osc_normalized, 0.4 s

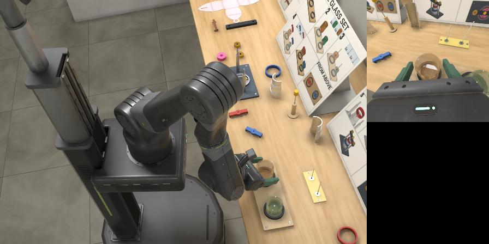R 432 -90 48, 69 39 -60, 50 -87 0, 78. Camera 332 -775 1226, -11 60 -79, 99 4 -11

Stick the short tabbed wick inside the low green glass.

[-0.013, -0.015, 0.026, 0.000, 0.000, 0.000, -0.42]
